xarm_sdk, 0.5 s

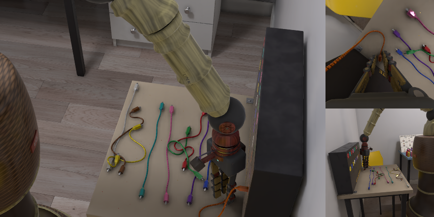R 704 -77 803, 7 -6 -100, -59 80 -9, 22. Camera 603 -798 1878, -5 68 -73, 100 7 -1
arm.set_servo_cartesian([704.1, -76.7, 802.7, -174.6, 1.2, -143.4])
arm.set_gripper_position(143)

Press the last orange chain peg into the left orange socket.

arm.set_servo_cartesian([707.5, -79.2, 786.9, -174.7, 1.1, -143.0])
arm.set_gripper_position(164)
